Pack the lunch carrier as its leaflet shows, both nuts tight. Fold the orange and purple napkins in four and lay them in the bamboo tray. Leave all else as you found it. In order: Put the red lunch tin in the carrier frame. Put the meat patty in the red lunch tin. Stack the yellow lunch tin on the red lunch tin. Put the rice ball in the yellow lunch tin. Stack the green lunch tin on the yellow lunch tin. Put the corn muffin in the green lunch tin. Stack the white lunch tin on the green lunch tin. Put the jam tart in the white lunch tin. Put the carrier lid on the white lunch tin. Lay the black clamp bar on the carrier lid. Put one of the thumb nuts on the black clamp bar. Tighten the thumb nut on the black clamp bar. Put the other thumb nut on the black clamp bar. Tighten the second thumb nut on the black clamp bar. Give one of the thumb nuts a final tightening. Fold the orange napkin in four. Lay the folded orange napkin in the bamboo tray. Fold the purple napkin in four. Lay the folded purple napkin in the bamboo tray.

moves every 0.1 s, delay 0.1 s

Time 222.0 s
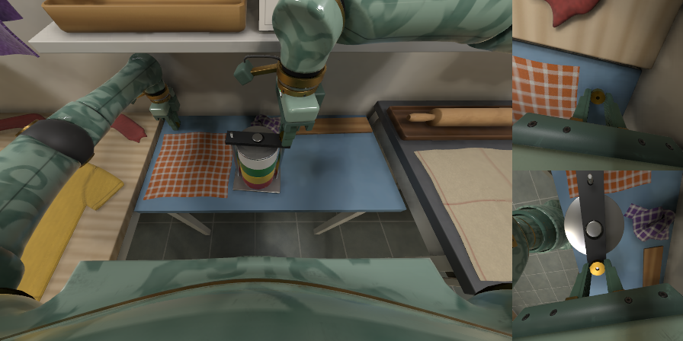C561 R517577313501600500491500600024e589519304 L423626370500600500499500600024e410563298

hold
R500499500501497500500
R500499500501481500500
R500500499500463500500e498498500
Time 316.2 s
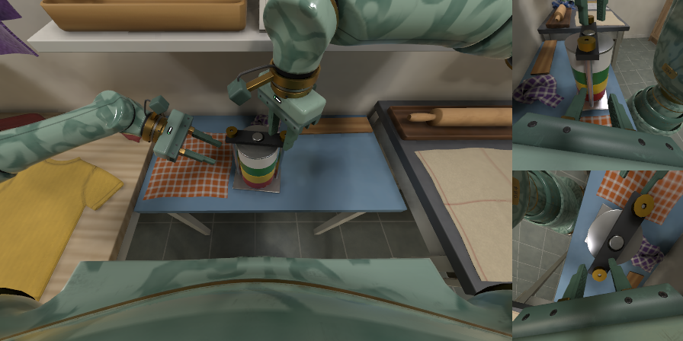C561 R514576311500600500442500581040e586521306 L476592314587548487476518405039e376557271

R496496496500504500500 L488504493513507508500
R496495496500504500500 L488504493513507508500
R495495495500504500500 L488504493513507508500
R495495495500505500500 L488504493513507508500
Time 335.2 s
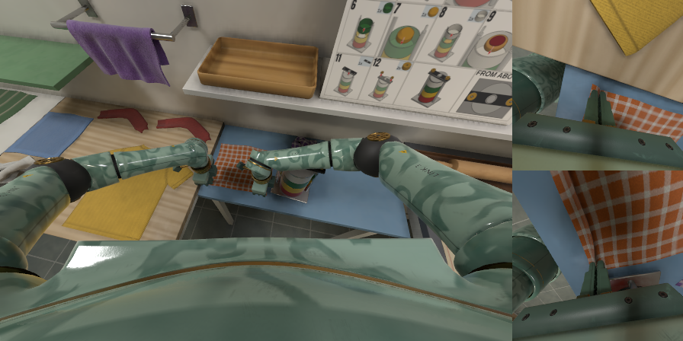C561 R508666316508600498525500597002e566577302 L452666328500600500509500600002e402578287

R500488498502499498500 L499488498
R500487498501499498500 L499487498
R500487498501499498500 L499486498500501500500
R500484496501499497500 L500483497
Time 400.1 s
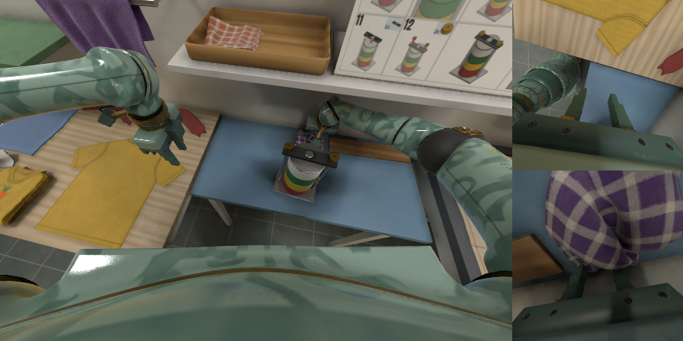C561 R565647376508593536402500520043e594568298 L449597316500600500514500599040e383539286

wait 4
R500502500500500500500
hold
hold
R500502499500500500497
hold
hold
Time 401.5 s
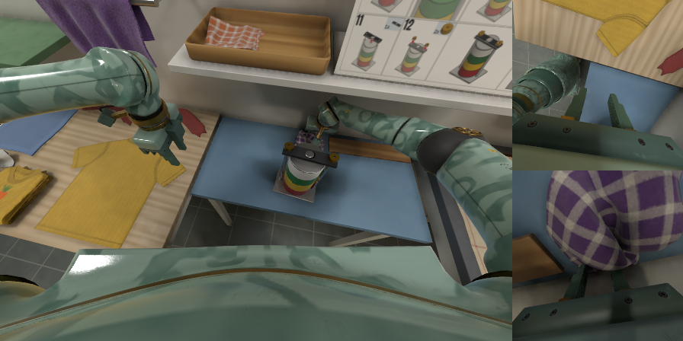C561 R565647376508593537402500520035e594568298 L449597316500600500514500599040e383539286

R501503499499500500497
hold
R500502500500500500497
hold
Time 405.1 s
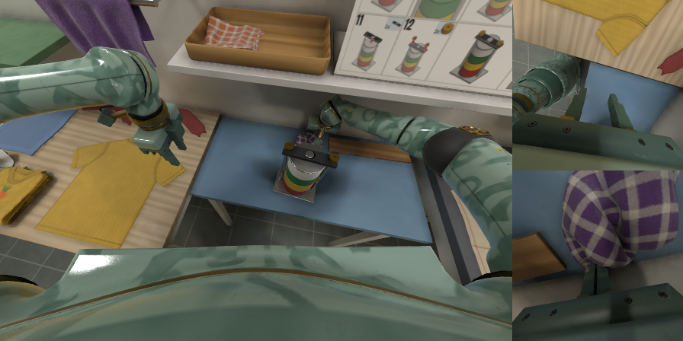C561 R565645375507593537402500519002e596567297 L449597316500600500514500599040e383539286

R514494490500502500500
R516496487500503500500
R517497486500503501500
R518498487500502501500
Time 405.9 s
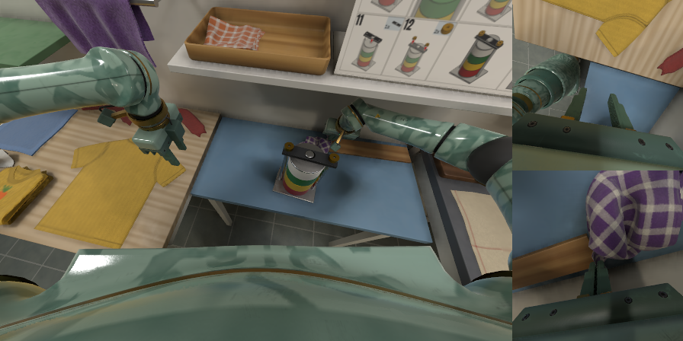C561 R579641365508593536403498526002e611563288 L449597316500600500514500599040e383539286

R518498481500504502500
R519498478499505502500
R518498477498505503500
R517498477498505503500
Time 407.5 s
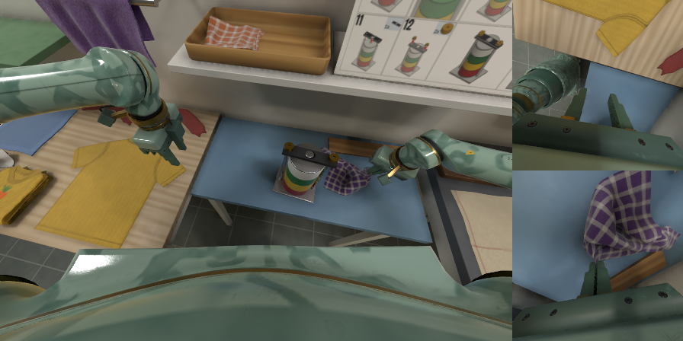C561 R603636323503597525417488555002e636549254 L449597316500600500514500599040e383539286

R499490470495507503500
R497488472495507502500
R495486475495506502500
R493484477495506501500
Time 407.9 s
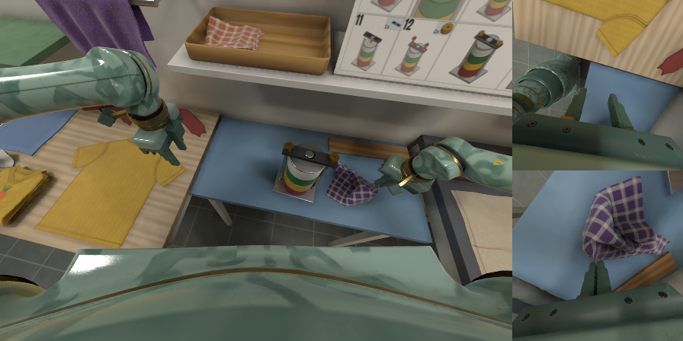C561 R603631309501599517425489565002e638543246 L449597316500600500514500599040e383539286

R491483479495506501500
R491483480495506501500
R493487484496505501500
R495491488497503500500
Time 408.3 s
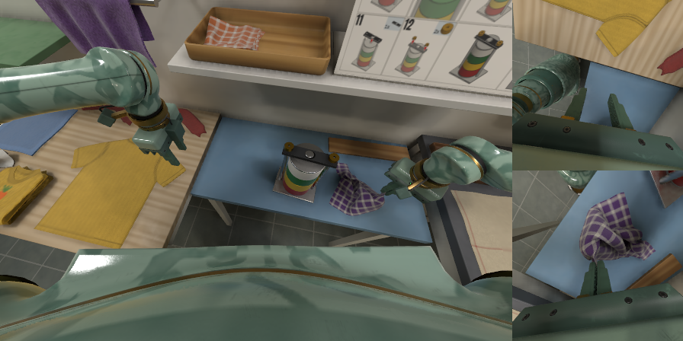C561 R600624299500600510431493572002e639538241 L449597316500600500514500599040e383539286

R497495494499502500500
hold
hold
hold
hold
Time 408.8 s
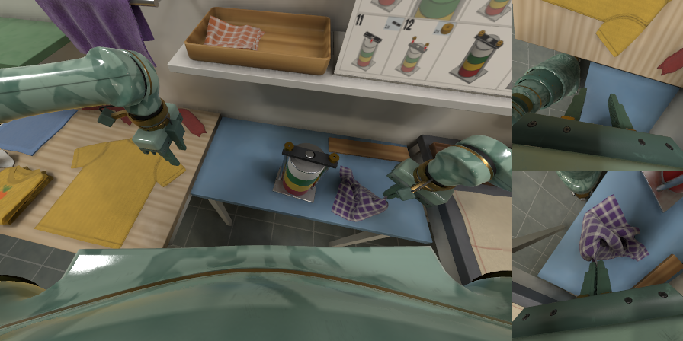C561 R598622296500600507433495574002e639537240 L449597316500600500514500599040e383539286

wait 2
R500499499 L500499500
R500496499e500497500 L500496500e500496499
R500492500e500493500 L500492499e500491499
R500488500e500490500 L500489499e501487498
R500485499e500487499 L500485499e501484497
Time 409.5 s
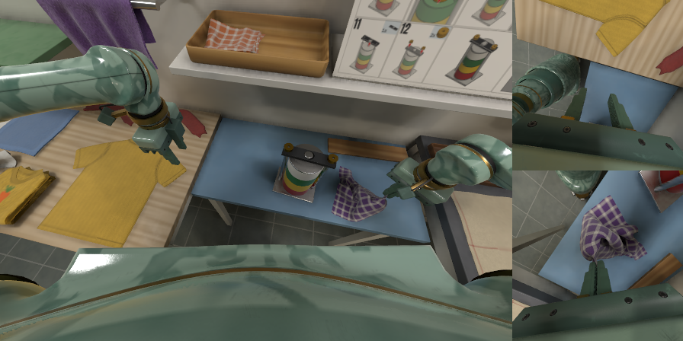C561 R598621297500600507433495574002e639538241 L449597316500600500514500599040e383539287

R500481500e500484499 L500481499e501481497
R500478500e500482498 L500479499e501478497
R500476500e500480497 L500476500e501476497
R500474499e500479497 L500474500e501475497
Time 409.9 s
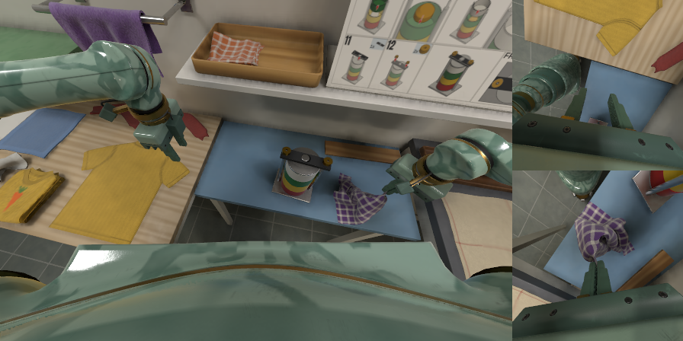C561 R598621299500600508433494574002e639539243 L449596319500600500514500599040e383539288

R500476499e500480497 L500475499e501477497
R500479500e500482498 L500479499e501479497
R500482500e500483499 L500482500e501481497
R500481500e500483499 L500481500e501481497
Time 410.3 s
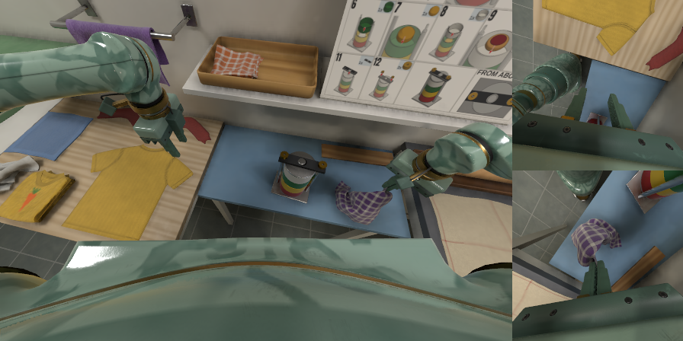C561 R598619302500600508433494574002e639538244 L449595321500600500514500599040e384536289

R500481500e500483499 L500481500e501481498
R500482499e500484499 L500482500e501481498
R500482499e500484498 L500482500e501482498
R500483500e500485499 L500483500e501483498
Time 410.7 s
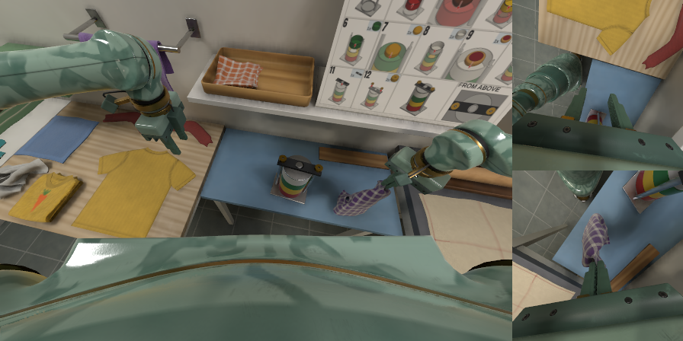C561 R598620304500600508433494574002e639540245 L449595323500600500514500599040e384537290

R500483500e500485499 L500483500e501483498
R499483499e500485499 L500483499e500483498
R499484500e500485499 L500484499e500483498
R500483500e500485499 L500484500e501483498
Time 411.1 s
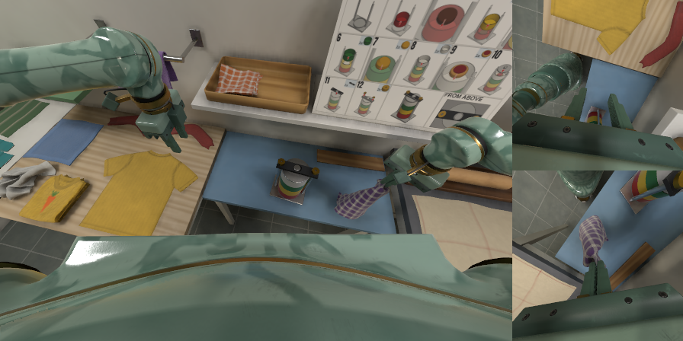C561 R598619305500600508433495574002e639541246 L449595324500600500514500599040e385537291

R500481500e500484499 L500482500e501482498
R500481500e500483499 L500481500e500481498
R500481500e500482499 L499481500e500481498
R500480499e500481499 L499480499e500480498
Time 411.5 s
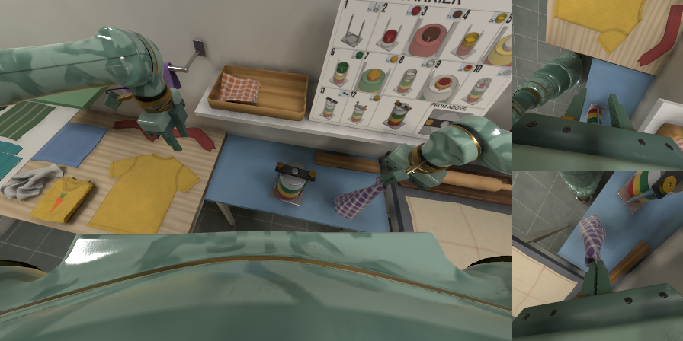C561 R598620306500600507433495574002e639541247 L449595326500600500514500599040e385536291

R500480499e500481499 L500480499e500480499
R500483500e500484500 L500483500e501482499
R500483500e500485500 L500483500e501483499
R500482500e500484499 L500483500e500483499
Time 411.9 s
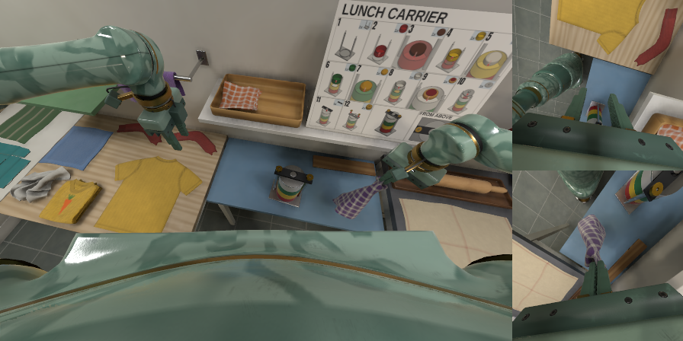C561 R598620307500600508433495574002e639542248 L449595327500600500514500599040e385537292

R500482499e500484499 L500482500e500483499
R500485499e500486500 L500484499e501485499
R500486500e500487500 L500486499e501486499
R500486500e500486500 L500486500e500485499
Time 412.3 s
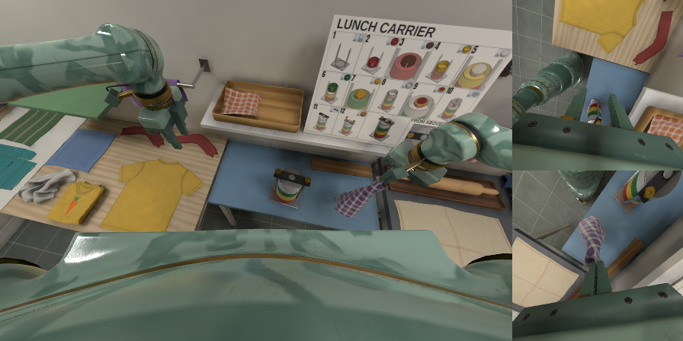C561 R598620308500600507433495574002e639542248 L449595327500600500514500599040e385536292

R500485500e500485500 L500485500e501485499
R500483500e500485500 L500484500e501484499
R500484499e500485499 L500485500e501485499
R500483499e500484500 L500482499e500483499
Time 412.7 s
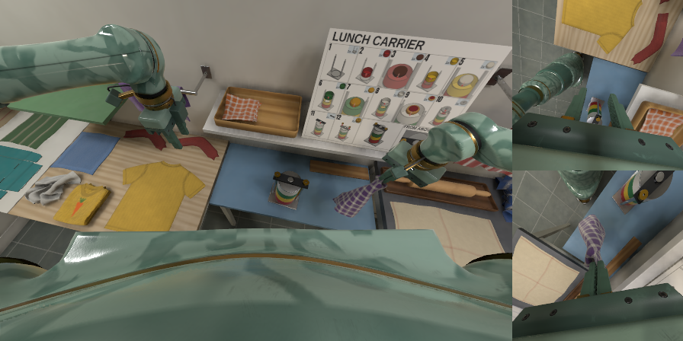C561 R598620308500600508433495574002e638543248 L449595328500600500514500599040e386536292

R500483500e500484500 L500483499e500483499
R500484500e500485500 L500485500e500484500
R500485500e500486500 L500485500e501485499
R500485500e500486500 L500485500e501485499
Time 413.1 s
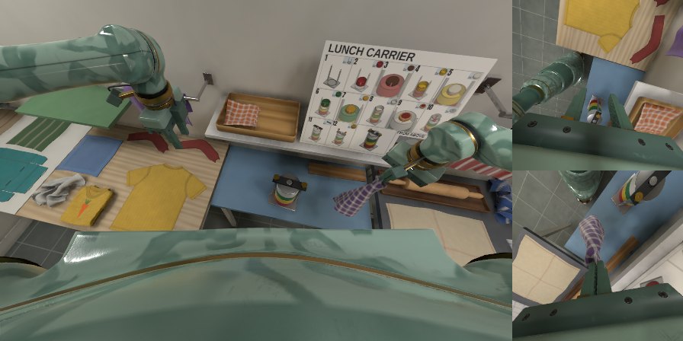C561 R598620308500600508433495574002e638543249 L449595328500600500514500599040e386536292

R500487499e499487500 L500486500e500486500
R500489500e499487501 L500489499e500487500
R500493500e499491501 L500493499e500490500
hold
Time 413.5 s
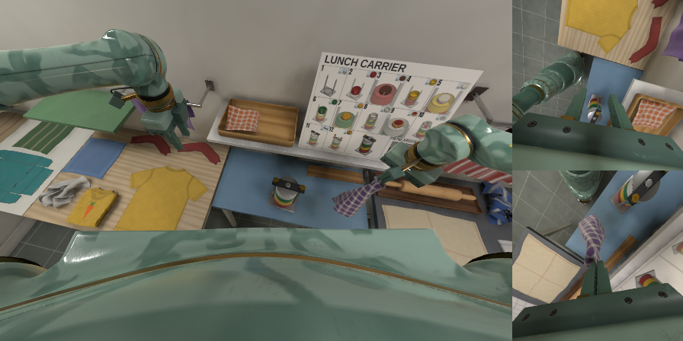C561 R598621309500600507433495574002e638544249 L449597328500600500514500599040e386537293

hold
hold
R500498499 L500498500
hold
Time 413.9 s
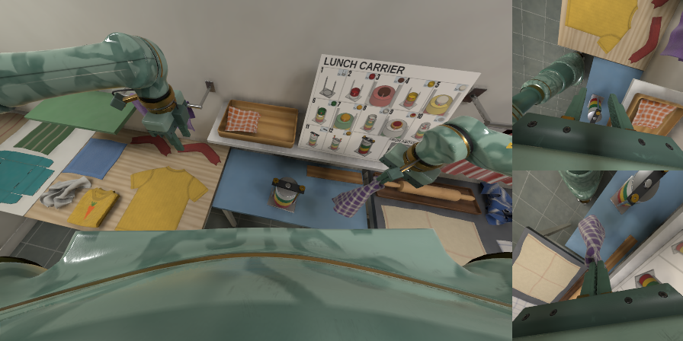C561 R598622309500600508433495574002e638544249 L449598328500600500514500599040e386537292

hold
hold
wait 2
R497497500499504501500 L499501499500499498505
R493494500499508503500 L498503499500499496500
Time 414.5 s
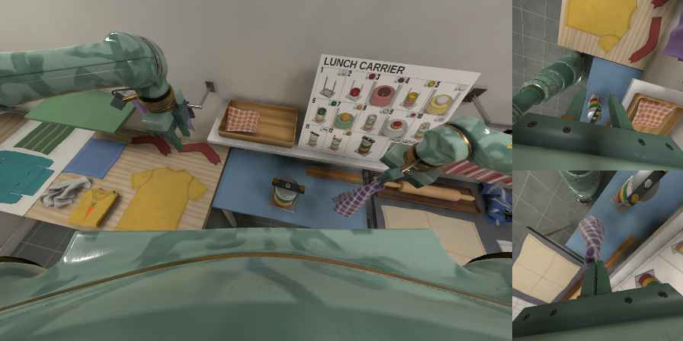C561 R598622309500600507434495575002e638544249 L449598328500600500514500599042e386537293

R489491500499513504500 L497505498499499495500
R487489499499516504500 L497506498499498494500
R487488499499517505500 L497507498500497493500
R487488500499518505500 L497507498500498493500
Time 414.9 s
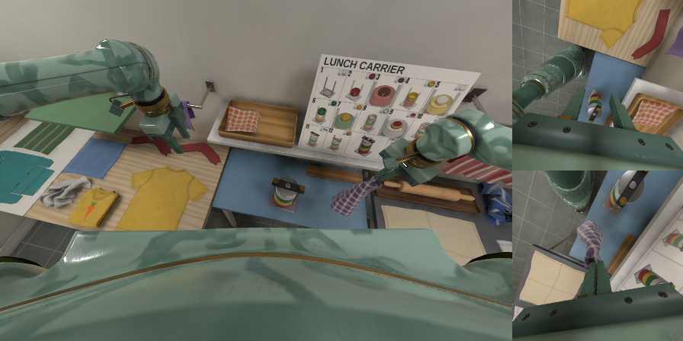C561 R594619309496600506448493585002e638544250 L448600328507600499512500599045e383540289

R487488500499518505500 L498507497500498493500
R486489500499517505500 L497507498500498493500
R486490501499517505500 L497506498499498493500
R486490501498517505500 L497506498499497492500
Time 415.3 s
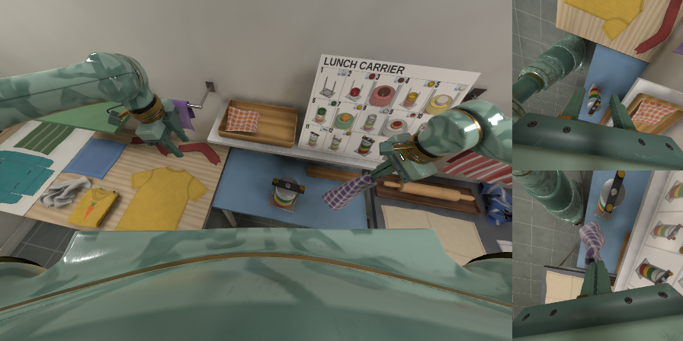C561 R587613309490599506477491597002e638544250 L447604327519598499508499600045e379543284

R486491500498517505500 L497507498500497492500
R485491500499517505500 L497507498500498493500
R485492500498518504500 L498506498500498493500
R486493500496518503500 L498506498500498493500
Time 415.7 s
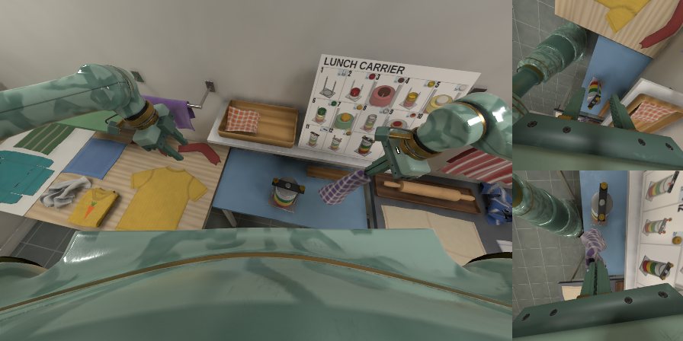C561 R581609309485599507505493600002e638546252 L445607326530595500504499600045e375546279

R487494501495517503500 L498506499499498493500
R487495501494516503500 L499506499499498493500
R486496500494516504500 L500506498500498493500
R486496500495517504500 L500506498500497493500
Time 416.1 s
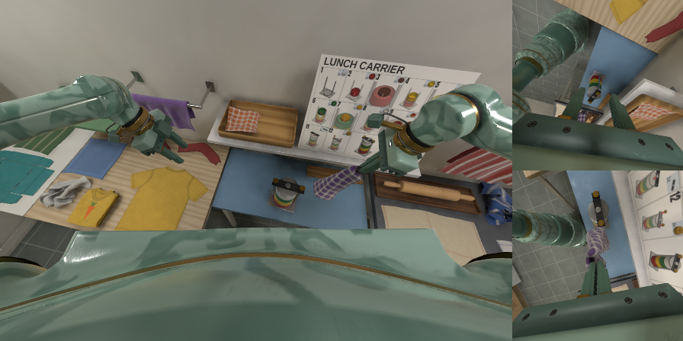C561 R576607309482598504528501596002e636550256 L445610326539592500502499600045e373548274

R485496500494517503500 L501506498499497492500
R485496500494517503500 L501505498500498492500
R485497501495517503500 L501506499500498493500
R485497501495516503500 L502507498500498493500
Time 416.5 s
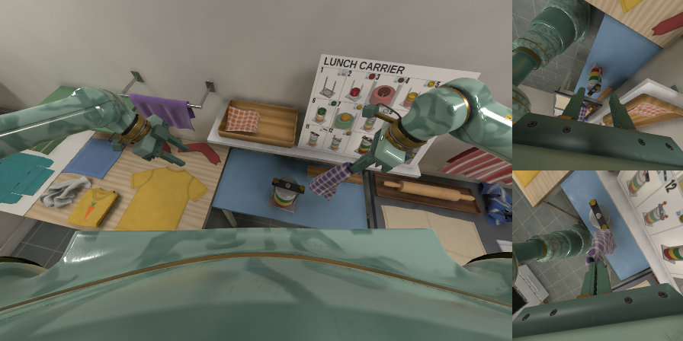C561 R568605310478597500554512583002e634554260 L445613325550586502498500600045e371550270

R485497501494516503500 L504507497501498493500
R485497500494517503500 L504507498501498493500
R485496501495517503500 L505507498501498493500
R485496501494517504500 L506507498501498493500
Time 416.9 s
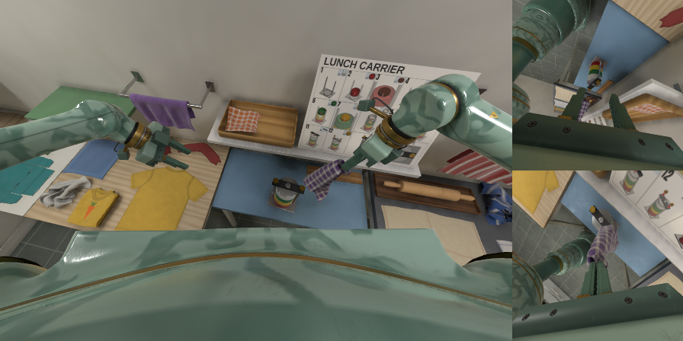C561 R562604310473596498573521565002e631559264 L447616324559580504494499600045e371552268

R485497501494517504500 L507507498501498493500
R485498501495516503500 L507507498501498493500
R485497501495517503500 L509507498501498493500
R485497501494517503500 L510507498501498492500
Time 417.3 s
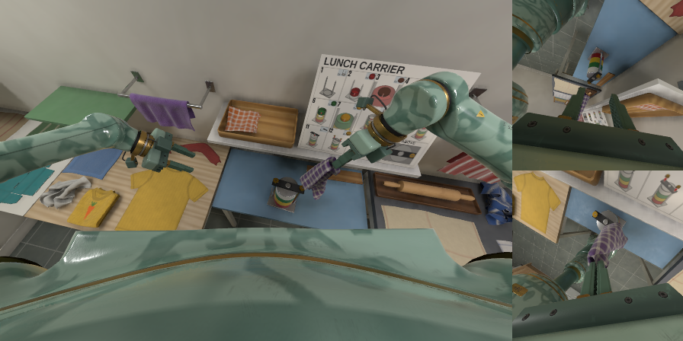C561 R555603311468595498586530542002e628563267 L450620324567573507491498600045e370555266

R485498501494517503500 L510507498502498493500
R485498502494517503500 L509507498502498493500
R485497501494516503500 L509507498501498493500
R484498501493516502500 L510507498501498493500
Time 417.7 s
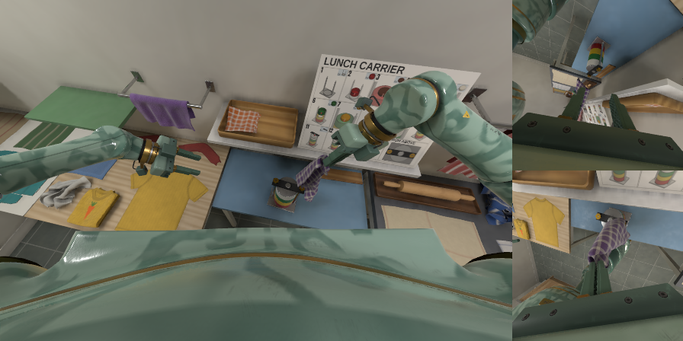C561 R548602311463593498592537515002e624568270 L454623323575565511488497599045e371558264

R483499501492516502500 L510506498501498493500
R483499501491515502500 L509507498501498493500
R483498501491515502500 L509507499501498493500
R482499501491516502500 L510506498501498493500
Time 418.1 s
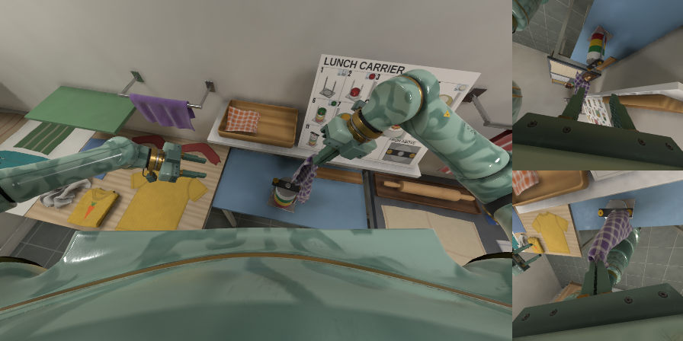C561 R541601312460591495591539488002e619573274 L458626322581557514485497599045e372563263

R482499502491516502500 L509506498502498493500
R482499502491516502500 L509506498501497492500
R482499501491516502500 L510506498501497492500
R482500501491515502500 L509507498501498493500
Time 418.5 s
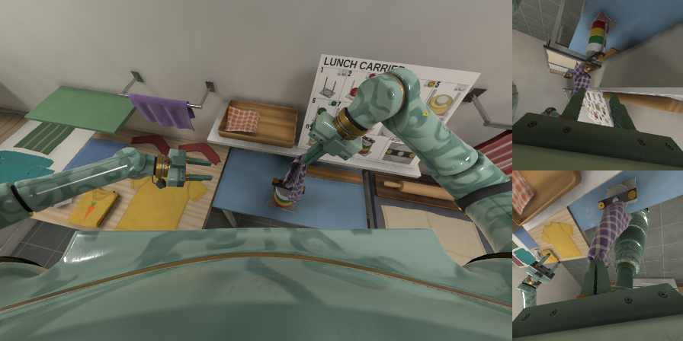C561 R533601313456589493584538460002e612578278 L463629322587547518481498598045e375569261

R483500501491515502500 L509507499502498493500
R484500502491515501500 L509506499502498493500
R483500502491515501500 L509506498501498493500
R482499502491516502500 L509507498501498493500
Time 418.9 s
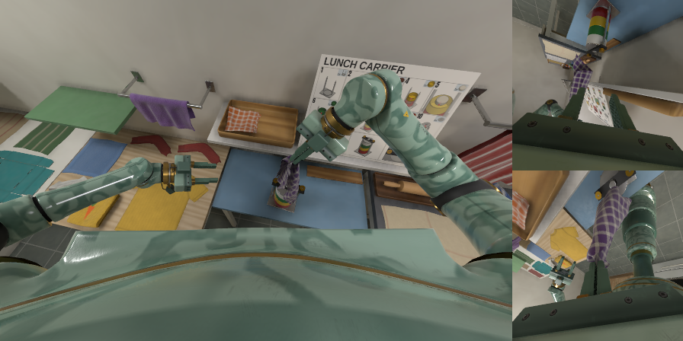C561 R525601314452587491571532437002e606583280 L467633321591537521478498598045e378577258

R482499502491516502500 L509507498501498493500e512521489
R483500502491515502500 L509506498501498493500e513521488
R482500502491515502500e486507503 L509506498501498493500e514519489
R482499502491516502500e488505504 L509506498501498493500e514518489
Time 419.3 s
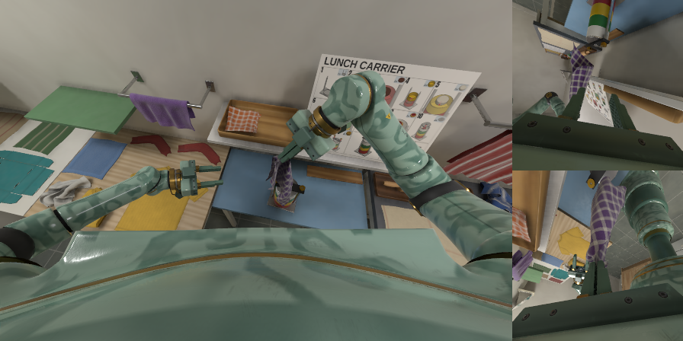C561 R517601315448585491552523418002e598588282 L471636320593526524475499597045e383585254

R482499502491516502500e488506503 L509507499501497493500e515519489
R483499502492515502500e490503503 L508507499502497494500e516518489
R487499501494512501500e493501503 L506505498501498495500e514514491
R492500501495508501500e496500502 L505503498501499496500e511510493
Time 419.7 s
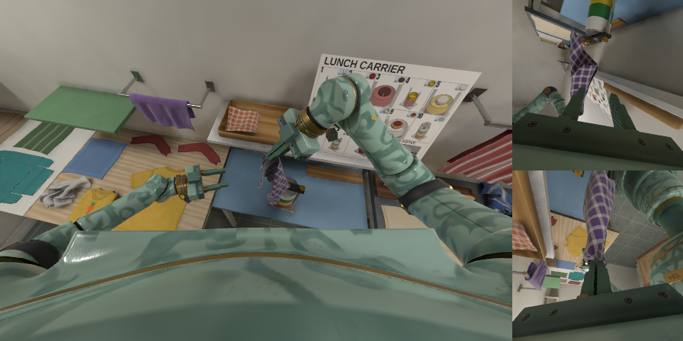C561 R509601316444582493531513406002e593590284 L475639320595516528472500596045e390594249

R496500501497504501500 Le506506496
hold
L500500500
hold
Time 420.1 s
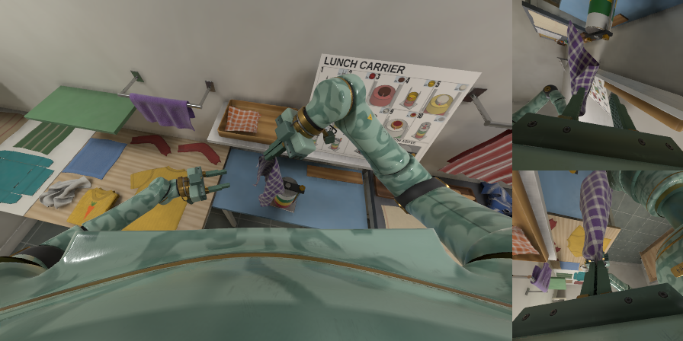C561 R508601316443582493526509404002e592590284 L475639319595514529471500596045e393596247

hold
R500500499
hold
hold
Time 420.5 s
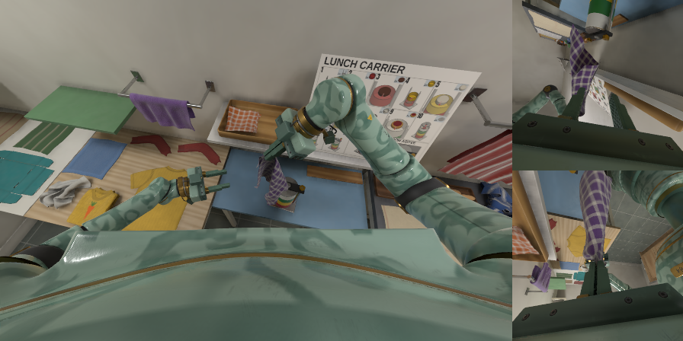C561 R508601316443582493526510404002e592590284 L475639319595514529471500596045e393596247

hold
hold
hold
hold
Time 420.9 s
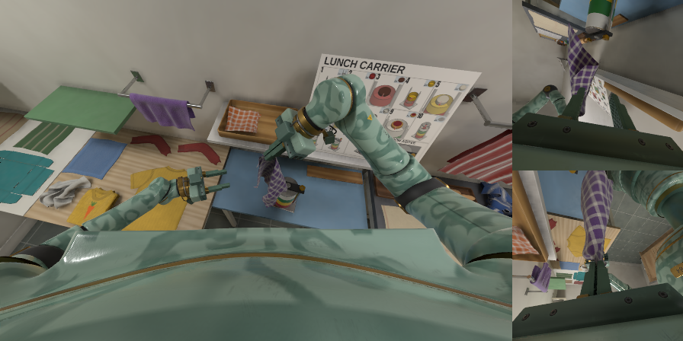C561 R508601316443582493526510404002e592590284 L475639319595514529471500596045e393596247

hold
hold
hold
hold
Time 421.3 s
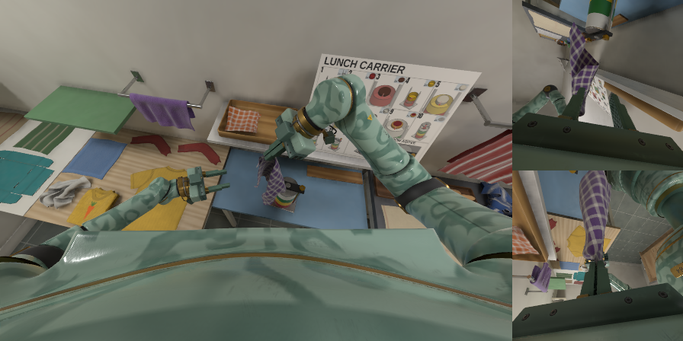C561 R508601316443582493526510404002e592590284 L475639319595514529471500596045e393596247

hold
hold
hold
hold
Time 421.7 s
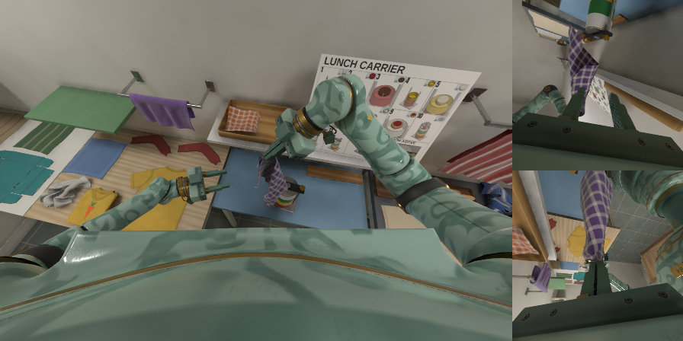C561 R508601316443582493526510404002e592590284 L475639319595514529471500596045e393596247

hold
hold
hold
hold
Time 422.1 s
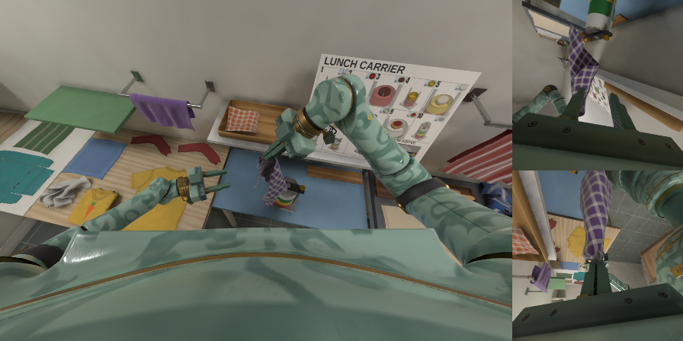C561 R508601316443582493526510404002e592590284 L475639319595514529471500596045e393596247

hold
hold
hold
R500499499501498498500
R500499499503495496500
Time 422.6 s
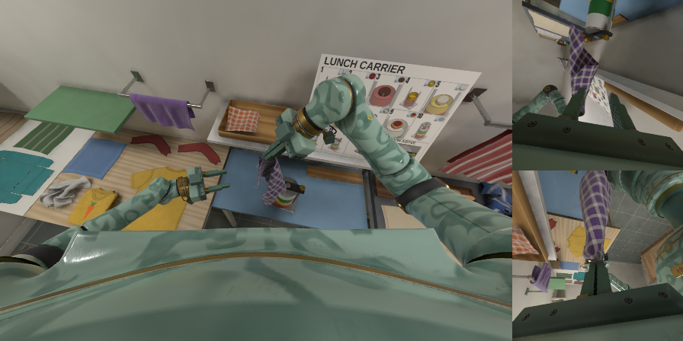C561 R508601316443582493526510404002e592590284 L475639319595514529471500596045e393596247

R499500499504491495500
R499500499505489494500
R500500499505488493500
R500499499505488493500
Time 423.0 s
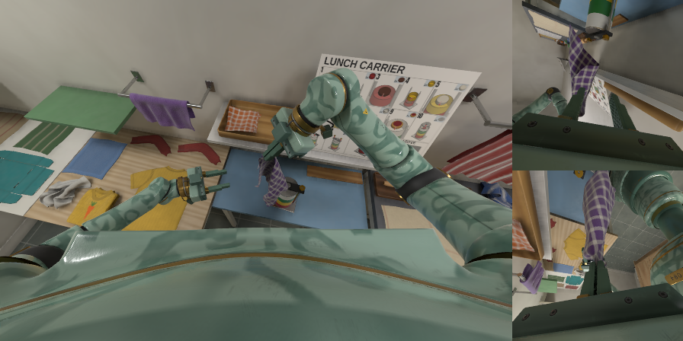C561 R507601316449585491536512408002e591586289 L475639319595514529471500596045e393596247

R499499499506488493500
R500499498506488493500
R500499498506488493500e498481515
R500500499506488493500
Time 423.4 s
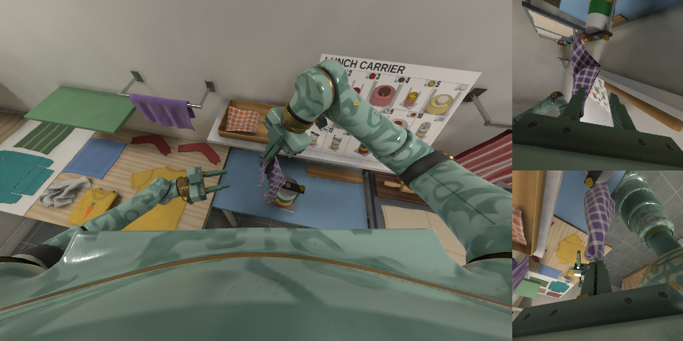C561 R507601315462592491556515419002e590579296 L475639319595514529471500596045e393596247

R500499500505488493500e496480514
R499499499505488493500
R499499499506488493500
R500499499505489493500
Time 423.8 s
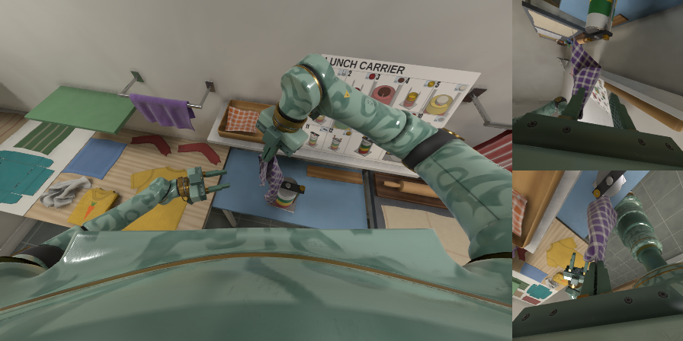C561 R507601315474596493572515432002e588571302 L475639319595514529471500596045e393596247

R500499499504491494500
R500499500503494496500
R500499500502497498500
hold
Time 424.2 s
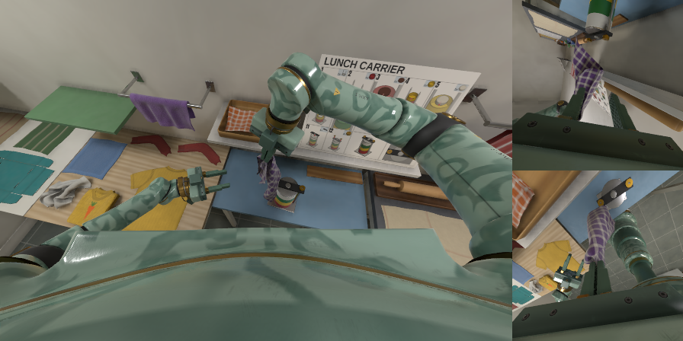C561 R507601315483598496582512444002e586565306 L475639319595514529471500596045e393596247

hold
hold
hold
hold
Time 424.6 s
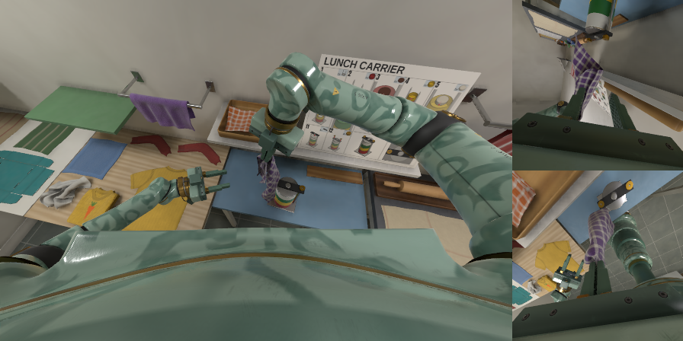C561 R507601315483599497582512444002e585565306 L475639319595514529471500596045e393596247

hold
hold
hold
hold
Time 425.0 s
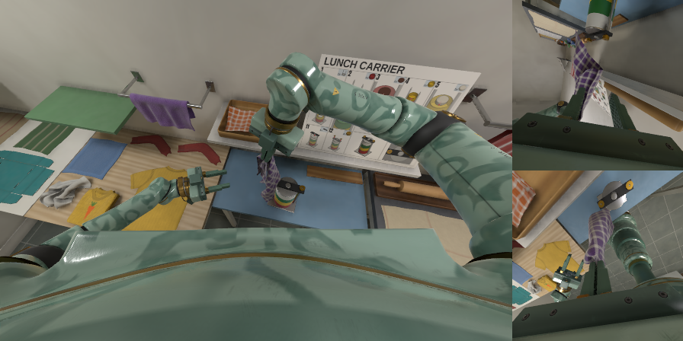C561 R507601315483599497582512444002e585565306 L475639319595514529471500596045e393596247

hold
hold
hold
hold
